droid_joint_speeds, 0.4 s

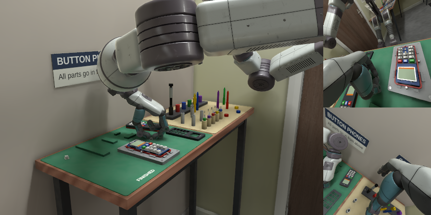R joints 84 24 -35 118 33 -115 47, 711 -82 1059, 0 0 -100, 100 0 0, 119, tips 21 -14 152, 30 130 154, 6 130 155. L joints 112 34 -100 75 123 -88 -113, 719 146 804, 0 0 -100, 86 51 0, 0, tips 24 -46 134, 27 -70 137, 9 -55 92. Torso joints 408. Camera 254 901 1146, 47 -84 -25, -87 -49 -1

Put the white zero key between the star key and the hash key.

[0.00, 0.00, 0.00, 0.00, 0.00, 0.00, 0.00, 0.00, 0.000, 0.000, 0.000, 0.000, 0.000, 0.000, 0.000, 0.000, 0.000, 0.00, 0.00, 0.00, 0.00, 0.00, 0.00, 0.00, 1.00, 0.002, -0.010, -0.004, 0.002, 0.010, -0.004, 0.000, 0.000, -0.012, 0.000]
